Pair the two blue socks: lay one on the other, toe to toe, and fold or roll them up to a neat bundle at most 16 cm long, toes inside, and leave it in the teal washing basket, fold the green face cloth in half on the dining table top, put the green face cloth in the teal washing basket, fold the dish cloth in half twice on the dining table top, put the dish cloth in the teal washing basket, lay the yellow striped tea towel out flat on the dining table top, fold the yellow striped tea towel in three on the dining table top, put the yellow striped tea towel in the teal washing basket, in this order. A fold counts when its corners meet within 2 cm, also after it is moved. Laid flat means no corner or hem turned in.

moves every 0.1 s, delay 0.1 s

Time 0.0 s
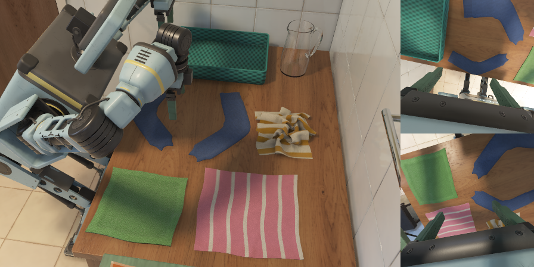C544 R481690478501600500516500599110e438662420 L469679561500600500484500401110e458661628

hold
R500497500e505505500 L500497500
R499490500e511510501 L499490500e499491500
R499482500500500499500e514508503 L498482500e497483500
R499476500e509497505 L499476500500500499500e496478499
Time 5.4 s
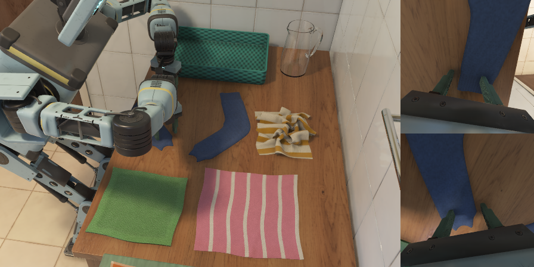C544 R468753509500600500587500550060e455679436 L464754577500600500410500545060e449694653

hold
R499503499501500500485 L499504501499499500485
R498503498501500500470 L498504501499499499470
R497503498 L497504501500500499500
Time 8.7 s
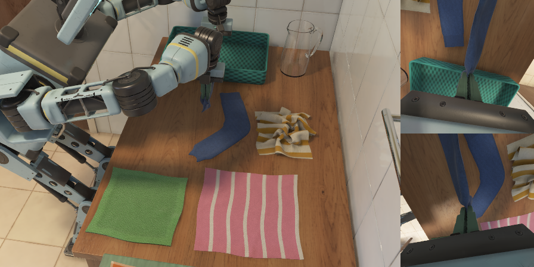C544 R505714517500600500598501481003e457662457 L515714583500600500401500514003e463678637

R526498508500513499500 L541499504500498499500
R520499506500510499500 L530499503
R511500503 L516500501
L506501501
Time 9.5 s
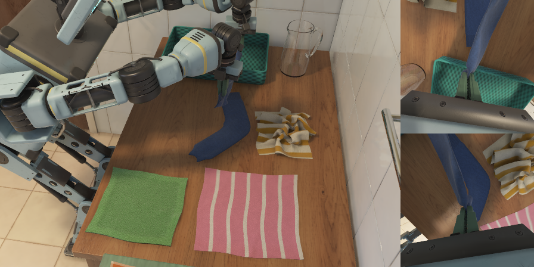C544 R517714520500600500592500461003e457665472 L535714585500600500401500512003e471677625

hold
Re501504499
Re502510498
Re502511498
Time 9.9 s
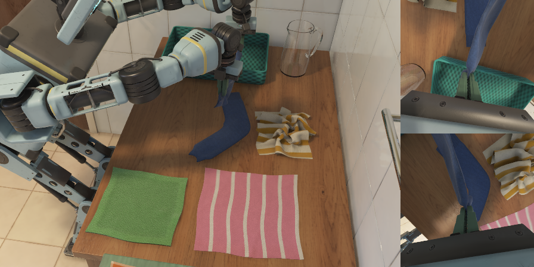C544 R517714520500600500592500461003e457666472 L535714585500600500401500512003e471677625

Re502510499 L500500500500499500500
R500500500e502511500 Le500499500
hold
hold
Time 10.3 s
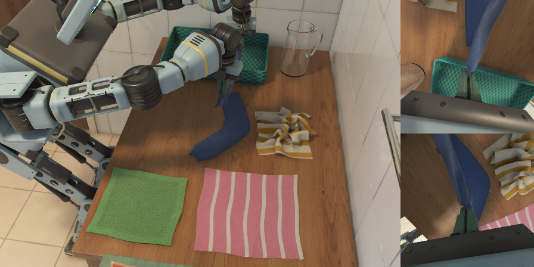C544 R517714520500600500592500461003e458671472 L535714585500600500401500511003e471676625

hold
B502498499
B510492494
B521484488
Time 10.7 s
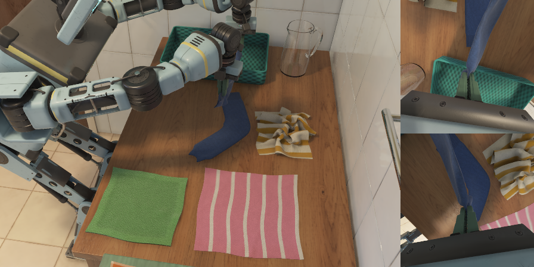C544 R517714520500600500592500461003e459671471 L535714585500600500401500511003e471676624

B531477482
B537472479
B538471479
B534474481
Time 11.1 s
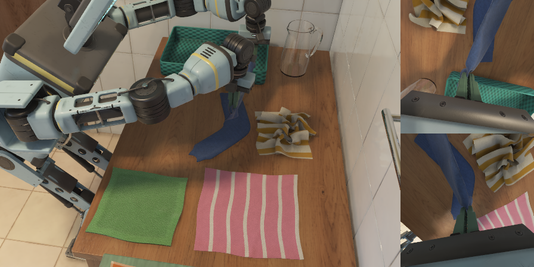C544 R527714501500600500590500456003e466671456 L548714565500600500401500516003e486676608

B527480484
B517487490
hold
hold
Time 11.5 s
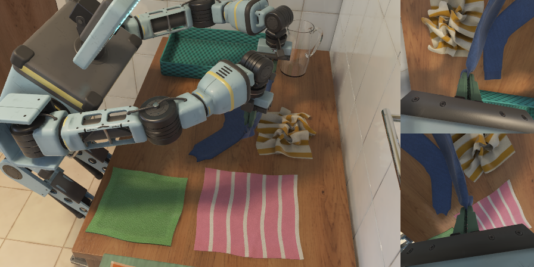C544 R537714481500600500588500452003e473671440 L561714544500600500402500521003e500676591

hold
hold
hold
hold
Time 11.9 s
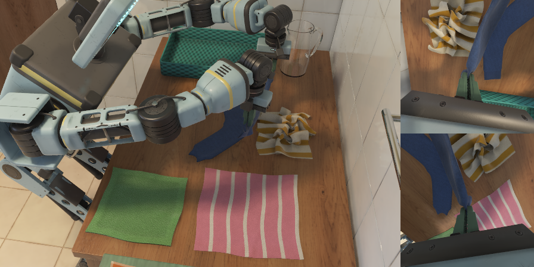C544 R536714483500600500588500452003e473671440 L560714546500600500402500521003e500676591

hold
hold
hold
hold
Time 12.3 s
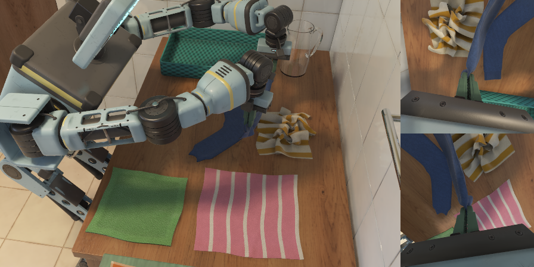C544 R536714482500600500588500452003e473671440 L560714545500600500402500521003e500676591

hold
hold
hold
hold
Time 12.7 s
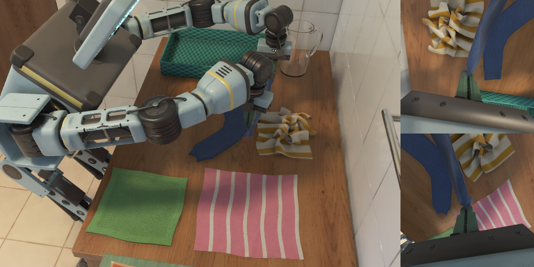C544 R536714482500600500588500452003e473671440 L560714545500600500402500521003e500676591

hold
hold
hold
hold
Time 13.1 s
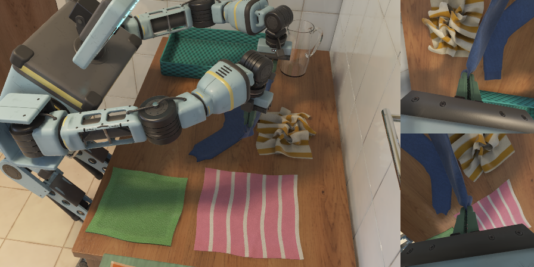C544 R536714482500600500588500452003e473671440 L560714545500600500402500521003e500676591

hold
hold
hold
hold
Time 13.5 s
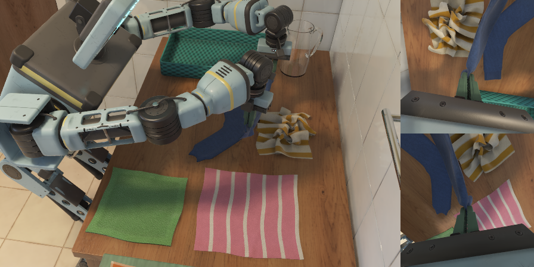C544 R536714482500600500588500452003e473671440 L560714545500600500402500521003e500676591

hold
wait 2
R493509502499501499500 L493509503500498499500
R486518505499503498500 L486519507500497498500
R480525506499504497500 L481525510499496497500
